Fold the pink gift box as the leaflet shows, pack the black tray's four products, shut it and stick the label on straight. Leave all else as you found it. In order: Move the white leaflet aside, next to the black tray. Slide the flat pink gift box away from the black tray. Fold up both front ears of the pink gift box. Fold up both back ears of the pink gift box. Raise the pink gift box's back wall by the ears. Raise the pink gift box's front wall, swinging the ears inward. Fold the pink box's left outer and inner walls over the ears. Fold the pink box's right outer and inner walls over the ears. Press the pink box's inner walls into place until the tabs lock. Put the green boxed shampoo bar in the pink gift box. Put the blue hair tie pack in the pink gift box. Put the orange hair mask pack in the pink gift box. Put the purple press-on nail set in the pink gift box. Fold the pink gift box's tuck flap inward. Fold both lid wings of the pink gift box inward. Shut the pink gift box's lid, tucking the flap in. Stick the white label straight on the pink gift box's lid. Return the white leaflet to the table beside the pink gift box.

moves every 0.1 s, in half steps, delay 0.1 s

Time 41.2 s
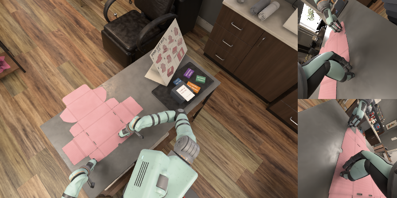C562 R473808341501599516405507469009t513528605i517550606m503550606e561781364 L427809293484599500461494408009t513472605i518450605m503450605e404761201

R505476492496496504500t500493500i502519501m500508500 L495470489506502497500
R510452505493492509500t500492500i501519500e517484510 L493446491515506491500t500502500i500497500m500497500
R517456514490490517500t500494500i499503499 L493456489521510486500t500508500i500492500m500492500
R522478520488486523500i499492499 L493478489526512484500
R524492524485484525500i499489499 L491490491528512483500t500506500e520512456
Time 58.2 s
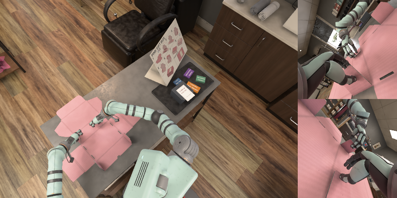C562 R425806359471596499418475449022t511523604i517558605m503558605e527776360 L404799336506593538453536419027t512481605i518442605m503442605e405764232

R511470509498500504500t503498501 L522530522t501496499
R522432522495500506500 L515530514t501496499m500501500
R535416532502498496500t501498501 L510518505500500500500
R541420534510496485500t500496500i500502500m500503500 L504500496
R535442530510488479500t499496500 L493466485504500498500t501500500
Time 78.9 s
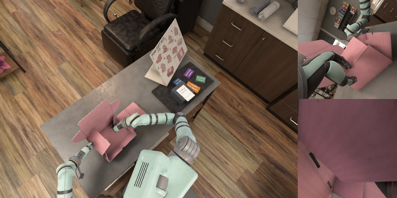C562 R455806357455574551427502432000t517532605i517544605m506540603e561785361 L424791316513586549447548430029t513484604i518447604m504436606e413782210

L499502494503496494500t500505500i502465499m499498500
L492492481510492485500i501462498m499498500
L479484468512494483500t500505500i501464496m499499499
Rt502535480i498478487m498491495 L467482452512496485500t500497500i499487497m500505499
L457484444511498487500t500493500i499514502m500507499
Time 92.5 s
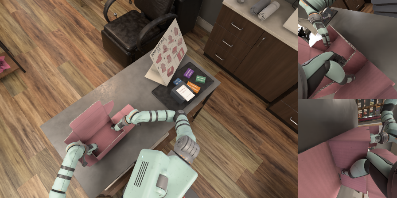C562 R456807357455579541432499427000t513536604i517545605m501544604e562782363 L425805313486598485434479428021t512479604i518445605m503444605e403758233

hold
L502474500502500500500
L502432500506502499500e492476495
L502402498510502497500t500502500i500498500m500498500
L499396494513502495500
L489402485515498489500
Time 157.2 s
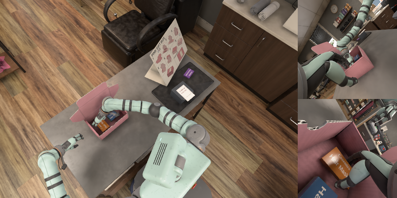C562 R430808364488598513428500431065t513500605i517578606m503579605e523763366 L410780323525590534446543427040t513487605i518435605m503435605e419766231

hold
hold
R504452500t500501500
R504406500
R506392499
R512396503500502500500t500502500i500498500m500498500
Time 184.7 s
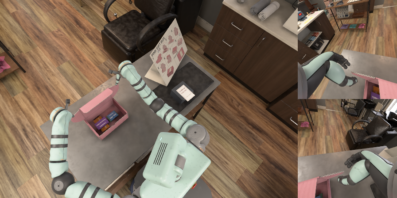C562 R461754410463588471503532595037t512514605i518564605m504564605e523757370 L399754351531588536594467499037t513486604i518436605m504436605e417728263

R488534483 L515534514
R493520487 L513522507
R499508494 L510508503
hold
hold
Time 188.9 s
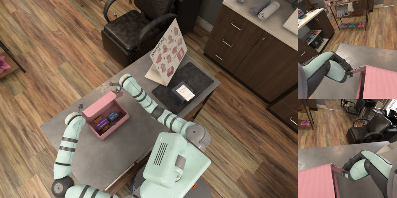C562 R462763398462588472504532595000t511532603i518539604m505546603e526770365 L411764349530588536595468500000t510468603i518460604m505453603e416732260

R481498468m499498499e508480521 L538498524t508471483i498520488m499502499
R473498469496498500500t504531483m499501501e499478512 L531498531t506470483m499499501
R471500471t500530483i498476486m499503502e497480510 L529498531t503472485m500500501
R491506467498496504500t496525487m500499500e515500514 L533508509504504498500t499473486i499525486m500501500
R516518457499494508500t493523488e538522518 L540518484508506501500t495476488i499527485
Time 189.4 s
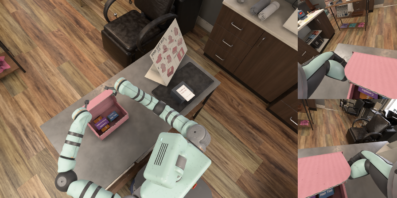C562 R457762392463589474506530595000t523534603i516548607m503542602e528764370 L418763355528589536595469501000t523468603i516453606m504458601e419730266

R529528455501494510500e549536513 L543526472510506503500
R530534457503494512500e544550500 L539532470512506503500
R528542461505492515500t492523488i499471484 L537540472514506503500t493476488
R528548465505492515500 L533546473514506505500
R527554469505492515500t491524488 L529552475513508507500t492475487
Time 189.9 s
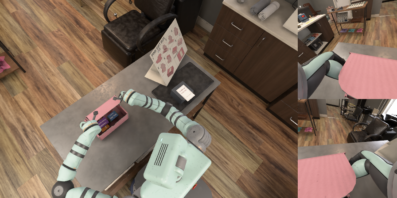C562 R465770383454587481501522598000t522532603i516548607m504539600e540774373 L426770346522587544597477496000t522469603i517453606m504460601e415735257

R525560472507492515500 L526558476515508508500
R520558480507492513500 L520556480514506505500
R513552487503492508500t492527487 L516548485510506503500
R507542491499492506500 L511538493506506501500t493474487i498528484
R505530492497494506500t497521491i499478489 L508528497t495480491i499522489
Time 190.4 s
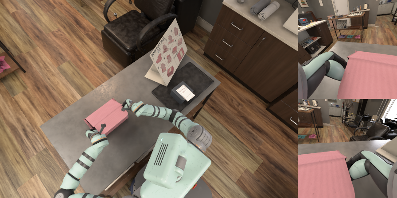C562 R470784378446583487496513599001t519530604i517548607m504539600e553788368 L430784341516583553599487491001t520470603i517453606m504460601e414746249

R502518496t498508498i500492498 L506514499502504496500t498492498i500508498
Rt501500500i500501500m500501500 Lt501500500i500499500m500499500
Rt500499500i500502500m500502500 Lt500500499i500498500m500498500
R500502496498496500500t500499499i500503499m500503500 Lt500501499i499497499m500497500
Rt499498499i500503499m500503500 Lt500501499i499497499m500497500
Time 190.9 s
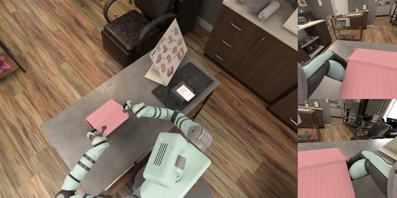C562 R470787378445582486494513599005t520527605i517549607m504540600e557790367 L431787340517582554598487489004t520472604i517452607m504459600e415749247

R502498498t499497500i499504500m500504501 Lt500502500i499497500
Li500497500
R504496496t500499500i499503500 L504496496
R519488490t500501500 L510488481t500499500
R538476484t499499500i500504500m500504501 L514476461t499502500i500496500m500495501
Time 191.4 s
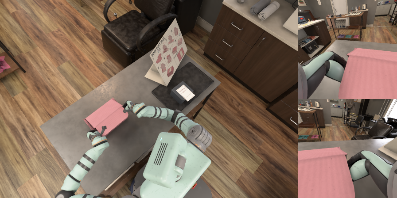C562 R471787377445582485493514599012t519525604i516555606m504544601e558790367 L431787340518582554598486489009t520474604i516447606m504456601e414749247

R559460488t496495500i501507499m500511502 L508460438498504502500t496506500i501490499m500489503
R571444495502498498500t495498500i501502499m500508503e519496508 L501448430496508504500t494503501i501495500m500491504
R552422501509492495500t495493500i501504499m500512503e501464534 L493456447493520505500t494507501i501494500m500488504
R523404506517486492500t497490500i501508500m500514502e494412578 L489470471491530509500t496507501i501496500m499489502
R503394510521482488500t498484500i501514500m500517501e500364602 L487478485489534511500t498507500
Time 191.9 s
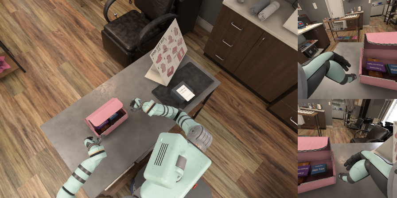C562 R485772376447584487489509599024t514521604i517559605m504556605e561789369 L432777325521585549597489478024t514479604i517440606m504444605e412740233

R493394511523480486500t499499500i501500500m500502500e501346593 L489482493487536511500
R485398505525480488500t499498500i500501500m500502500e494352566 L491482493489534509500m500498500
R475408493525478488500t500496500i500504500m500505500e480370538 L493482493489534509500
R450432477525478488500t500488500i500511500m500512500e456396514 L493484493489536511500
R427462463525478488500i500510500e434426495 L490484495489534511500
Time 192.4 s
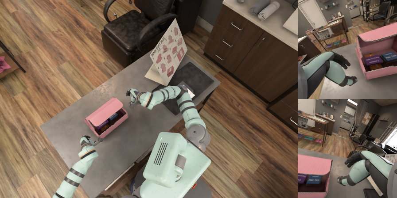C562 R480746377460592499471488595044t513511605i518568606m504568605e559750390 L429773323525592531585494448035t513484604i518437605m503437605e413735226

R414480453525478488500t500493500 L490486495489534511500
R407490449525478488500 L490486497489536511500
R405494446525478488500 L490486497491536511500
R407494445525478490500 L492488495493534511500
R407494443525478490500 L494488495493534511500
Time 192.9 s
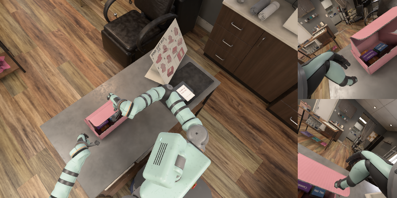C562 R456743365470594514450472582061t513502605i518576606m504576605e536738384 L426770321523596513564495423035t513485604i518437605m503437605e413732225

R411496447525480490500 L496486498493536511500
R432496457519484494500 L494488499495536510500
R455496471512488497500 L494492499497536510500
R477498486508492499500 L494494501499536510500
L494496501501536510500t499502500i500498500m500498500
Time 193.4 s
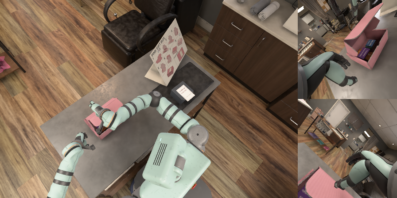C562 R436742355475593527437463568061t513502605i518576606m504576605e519736371 L423768320516599502535496406035t513485604i518437605m503437605e413732225

L494498501505536511500
L494500503509536509500
L494506503514534505500t500501500
L492508503518532504500
L493512507522530502500
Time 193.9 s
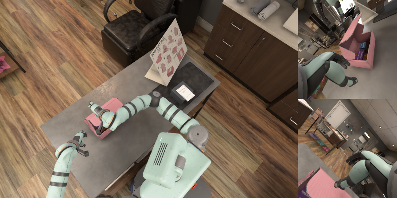C562 R436742354475593527436463567061t513502605i518576606m504576605e518736370 L420769321510599505505504400039t513486604i518435605m503435605e413736223

L495516510526528501500e507554493
L493518509528526499500
L493520509528524497500
L495522510529522495500
L495522512531520493500
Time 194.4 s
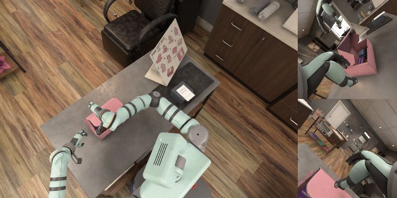C562 R436743354474593527436463567061t513502605i518576606m504576605e518736370 L417775325515595528478531408039t513486604i518435605m503435605e415750221

L495524514533520493500
L497526514533520493500
L496528516531518493500
L498530522531518493500
L506538537529518495500
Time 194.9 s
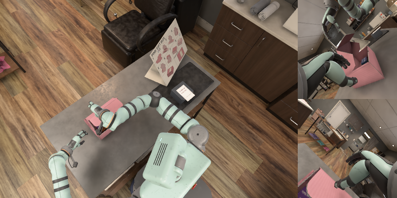C562 R436742354475593527436463567061t513502605i518576606m504576605e518736370 L416782330530581551466559427039t513486604i518435605m503435605e421769225

L513546550523514494500
L517538550512506497500
L518524540
L512510521500500502500
hold
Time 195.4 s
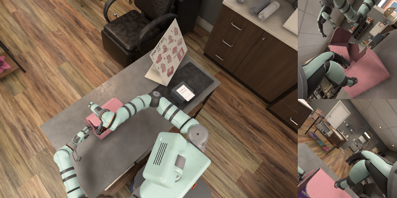C562 R436743355475593527436463567061t513502605i518576606m504576605e518736370 L419792341537572559462570439039t513486604i518435605m503435605e428780239

hold
hold
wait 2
L504496500
R504496502
L502496500
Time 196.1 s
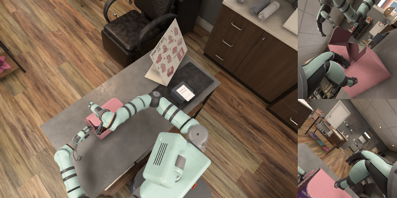C562 R436743355475593527436463567061t513502605i518576606m504576605e518736370 L419792342537572559462569439039t513486604i518435605m503435605e428780240

hold
hold
L504496500
R504512498498500500500t500502500m500499500 L502498502
R502536498t500510500i500494500m500496500 L497502506
R502552498498500498500t500504500i500496500 L497508508
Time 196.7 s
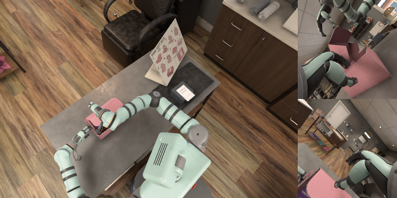C562 R436744355475593527436463567061t513502605i518576606m504576605e518736371 L419792342537572559462569439039t513486604i518435605m503435605e428780241

R504556496496500498500t500507500i500496500 L500516504
R507554495t501515498i500490499m500493499 L504516500
R509556493t500501500i500499500m500499500
R506558497502500500500t500509499i500493500m500495500
R502560502506500505500t500493500i500502500m500500501 Li500503500m501505500
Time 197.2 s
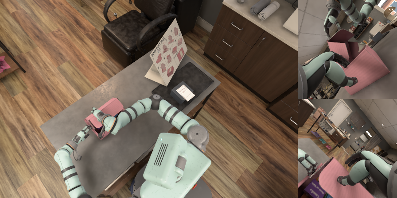C562 R437759353476594525436465568040t513516604i518567605m504569605e520746371 L418794342537571559462570439042t513486604i518432606m503431605e429781243

R502554502511500511500t500496500i500499500m500498500 Li500504500m501506500
R508546497518500518500t500494500i500501500 L504506502m501507500
R511538493524500524500t500498501i500499500m500498500 Li500505499m501508500
R511532493526500527500t500501501e508526499 Li500506499
R511528493528500525500e506522497 Lm500509499
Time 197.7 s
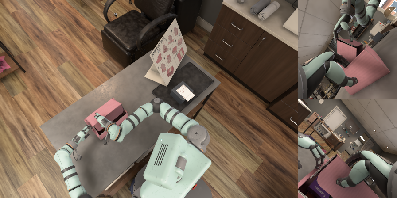C562 R438773352464586537441449562046t513508604i518567605m504568605e524756371 L418794343537571560462570440042t513487604i518432605m503431606e429781243

R509528493528500525500t500504500e505524492 Li500505500m500509499
R509524493520500520500i500498500m500499500e503522492 Li500505500m500510499
R509520495t501506499i500495499m500497499e503516494 Li500505500
R508516497498502500500t501506499i500494499m500496499e502512496 Lm501510499
R506512497493502493500i500493499 Lm501511498
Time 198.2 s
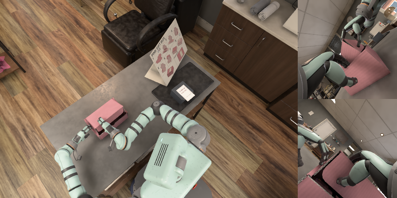C562 R440780350450570552452428551044t512510605i518567605m504567605e525762369 L418794343537571560462570440041t513487604i518434605m503432606e429781243

R506508497495500493500i500494500
Rt500505500 Li500505500m500511498
Lm500512498
hold
hold
R502498498491500493500t500503500i500498500m500498500 Lm501512498
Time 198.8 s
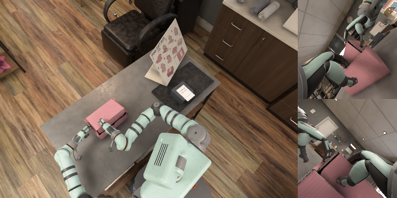C562 R441782349453573550450432553041t513511604i518565606m504566605e525763369 L418794343537571560462571440040t513487604i518435606m503433605e429781243

R505500494483500484500t500500499i500501500m500501500 Lm501513498
R507500493482500482500t500499500 Li500505499
R507500493482500482500
R509504491478500480500t500499501i500499500m500499500e496500498
R511508489476500478500t500498500i500499500m500499500e496500498
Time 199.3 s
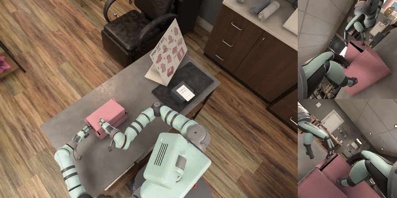C562 R442783348463584539442446561046t513510604i518569606m504569605e525764368 L418794343537571560462571440039t513487604i518436605m504433605e429781243

R511514491478500478500t500493500i500506500m500505500e498504496 Li500503500m500513497
R509518491480500482500t500497500i500504500m500503500e499508494
R509522493485500486500t500494500i500509499m500507499e500508496 Lm500514497
R507524495491500491500i500507499m500506499
R504522496i500505499 Li499503500
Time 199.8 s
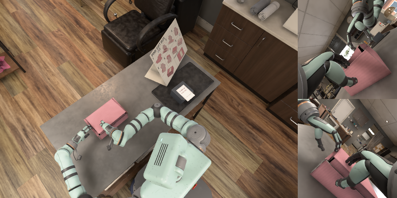C562 R445788344479595522435470569056t513505605i518574606m504575605e525766367 L418794343537571560462571440040t513487604i518435605m503433605e429781243

R502520498i499500500
R502516502m500501501
R502512502i500498501 Li500502500
R500506502m500500501 Lm501515497
Rm499499501
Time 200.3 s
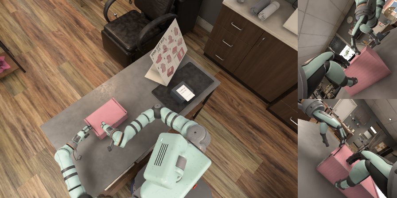C562 R446793344480596521434472570063t513502605i517578605m504579604e526768367 L418794343537571560462571440040t513487604i517435605m503433605e429781243

R500504502i500498500m499498501
Lm501515496
R500500502m500497502 L502508500
R500482502 L502492500
R502460502t500503500i500497500m500496501 L502470500t500498500m500508498
R502434500t500505500i500495500m500492499e488476503 L504446504492498501500t500492500i501500500m500499500
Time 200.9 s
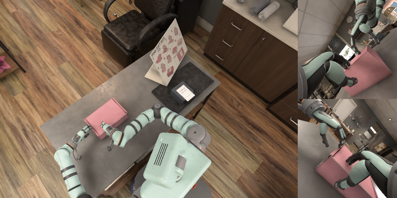C562 R445791344481596521434472570062t513502605i518576605m503577606e526767367 L418793343537571559462570440037t513487604i517436605m504438605e428781243

R504422498m500496499e484468502 L507434509484496500500t500488500i500499500m500490502
R506432497t500505500i500495500m500495499 L509446515476496500500t500492500i500501500m500495502
R504454498t500504500i500495500m500496500 L506466523472496499500t501494499i500508499m500505500
R502476500t499500500i500499500m500499500 L503478526470494501500t500499500i500502500m500501500
R502492502t500509500i500494500m500497500 L506482525468494501500t500497500i500505500m500505500
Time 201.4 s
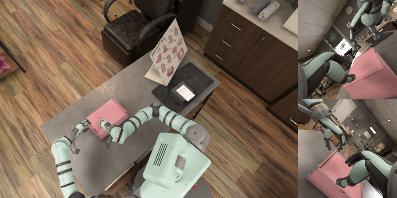C562 R445775344481596520434472570048t513509605i518569605m503569605e522762367 L418781347535582545465556425024t513476604i518440605m504440605e421770244

Rt500502500i500499500 L506480525468494501500i500504500m500504500
Rt501508500i500494500m500497500 L506482523470494501500
Rt500499500i500501500m500499500 L504486517478494500500i500505500m500504500
Rt500498500 L505488513486496501500t500498499i500502500m500501500
Rm500501500 L503492506492498501500t501485495i500509497m500504499
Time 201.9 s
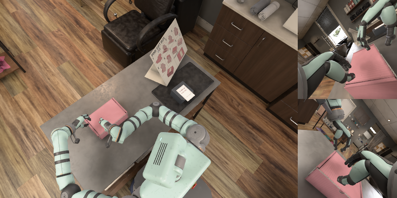C562 R445775344481596520434472570040t513514605i518565605m503567605e522762367 L419777352534591524469535411016t513474604i518446605m504445605e418757253

Lt499500500i500501500m500501500
Lt500497499i500503499m500502499
Lt501491497i500507498m500504499
Lt500502501i500499501m500500501
L500496496t501496499i500502500m500502500 B500500499
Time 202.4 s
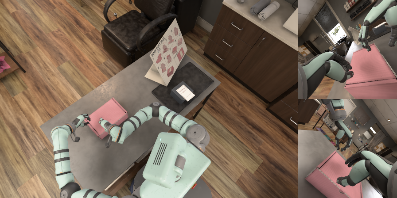C562 R445775344481596520434472570044t513511605i518567605m503568605e522762367 L419777353533592522470533411001t513465602i518453603m504448604e418755255

L497496494500498500500t499510503i500494502m500499501 B499499497
L491498489 B498498494
L487498487500496500500 B497498492
R506496499 L484496482 B497498490
L480496478500496500500e493492485 B496497488
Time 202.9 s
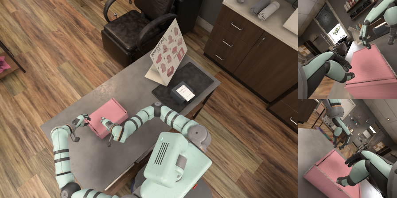C562 R448775346481596521436472571044t513511605i518567605m503568605e525762367 L419777353533592522470533410012t513473604i518448605m504448605e418755255

L474498475500494500500 B495496485
L471498473500492502500 B495496484
L469496471500492502500 B494496482
L465496468500492500500 B494495481
L463496464500492500500 B494495480
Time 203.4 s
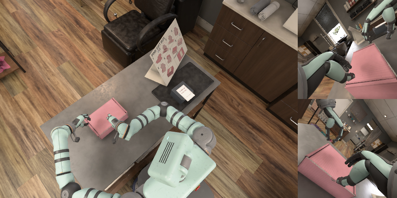C562 R457775351483596522440472575044t513511605i518567605m503568605e534762367 L419777353533592523470533410013t513474604i518447605m504448605e419754254

L461496464500492500500 B493495479
L460498462498492500500 B492495478
L460496460500492500500 B493494477
L460496460500490500500 B493494477
L457498464500490502500 B492494477
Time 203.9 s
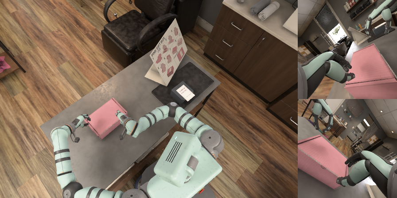C562 R469774357484596523447472580044t513511605i518567605m503568605e547762367 L419777352533592523470533411013t513474604i518447605m504448605e421754255

L458498462500492502500 B492495477
L458496462500492500500 B493495477
L458498462500490500500 B493495478
L461498466500492500500 B493495479
L465496466500492500500 B494495480
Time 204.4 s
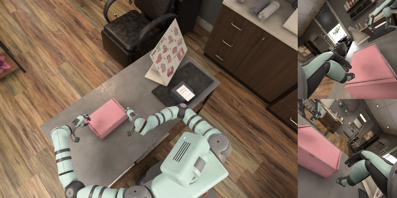C562 R483775362487596524454472584044t513511605i518567605m503568605e561762365 L418777352533592523470533411013t513474604i518447605m504448605e424753256

L467496469500492500500 B494495481
L471496471498494500500 B494496483
L473496473498494500500e497492486 B495496485
L474496475500494502500e495488487 B496496487
L480498482500496502500 B496497488
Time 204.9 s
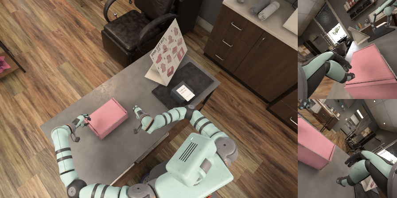C562 R493774365488596525459472587044t513511605i518567605m503568605e573762363 L419777352533592522470533410013t513474604i518447605m504448605e426752257

L485498484500496500500 B497498490
L489496487 B498498493
L493496491 B499499495
L498496496
hold
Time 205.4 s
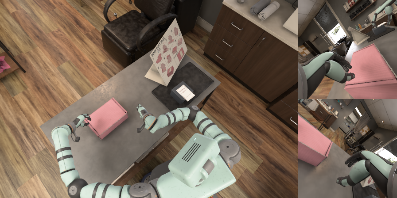C562 R498775366489596526462472588044t513511605i518567605m503568605e578762361 L419777353533592522469533411013t513474604i518447605m504448605e427750258

hold
hold
hold
R535510513504498502500t500503500i500497500m500497500
R567522531508494505500t500506500i500495500m500495500
R584516541509492507500i500495500
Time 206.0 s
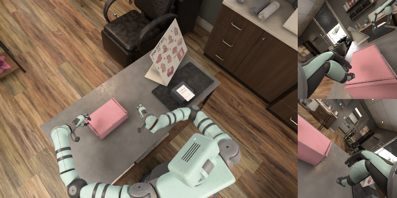C562 R500776367488596527462471588043t513511605i518567605m503567605e581763362 L419777353533592522469533411013t513474604i518447605m504448605e427750258

R592504545509492507500t500505500i500496500m500495500e616490528
R594498545511492507500t501508499i500494499e622480522
R594498545512492505500t500501500i500499500m500498500e626478510
R594498545512492505500e627474498
R594496545509492507500e628466487
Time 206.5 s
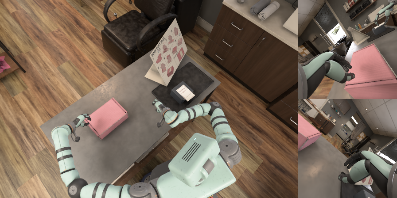C562 R525778380479591535457460581027t513520604i518559605m503561605e614761368 L419777353533592522469533411013t513474604i518447605m504448605e427750258

R594498543509492507500e627460474
R596498544511492507500
R599498540511492507500
R599500534511492507500
R600500528511492507500
